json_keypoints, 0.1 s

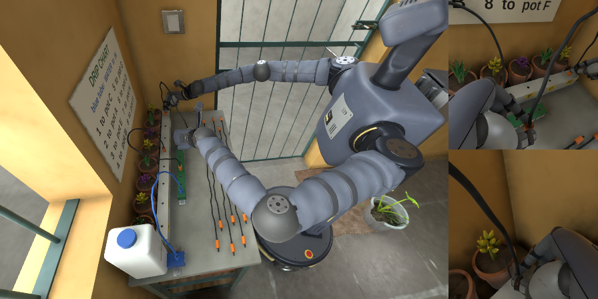R 828 -213 86, 47 45 -76, 71 -71 1, 0, tips 16 40 124, 17 55 125, 6 44 70, -10 40 62, -21 40 56. L 633 25 174, -5 -74 -67, -98 -9 17, 1, tips 16 -35 124, 16 -58 125, 7 -45 63, -10 -43 56, -22 -42 51. Base. Camera 445 585 751, 5 -66 -75, -99 -14 6
{"right": {"points": [771.7, -267.1, 177.0, 820.4, -205.6, 85.7, 834.6, -219.7, 85.9], "thumb": [16.4, 39.5, 123.7], "index": [16.8, 55.2, 125.3], "middle": [6.1, 43.5, 69.6], "ring": [-10.1, 40.2, 61.8], "little": [-20.9, 39.9, 55.8]}, "left": {"points": [639.1, 113.4, 254.8, 622.5, 23.5, 176.3, 643.5, 25.5, 172.5], "thumb": [16.4, -35.2, 124.1], "index": [16.2, -58.4, 125.3], "middle": [6.9, -44.8, 62.5], "ring": [-10.4, -43.4, 55.5], "little": [-21.9, -42.1, 50.6]}, "base": [0.0, 0.0, 0.000]}

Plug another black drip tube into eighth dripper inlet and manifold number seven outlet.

{"right": {"points": [772.3, -266.7, 154.3, 819.7, -205.9, 61.8, 833.8, -220.1, 61.9], "thumb": [19.4, 67.5, 110.1], "index": [22.3, 25.6, 109.6], "middle": [6.1, 43.5, 66.7], "ring": [-10.0, 40.1, 58.8], "little": [-20.4, 39.4, 54.4]}, "left": {"points": [642.7, 112.4, 252.5, 626.4, 22.7, 173.8, 646.0, 24.5, 170.3], "thumb": [18.3, -50.2, 119.0], "index": [18.6, -44.5, 120.1], "middle": [6.8, -44.9, 62.5], "ring": [-10.6, -43.7, 55.2], "little": [-21.2, -41.2, 51.3]}, "base": [0.1, 0.0, 0.000]}
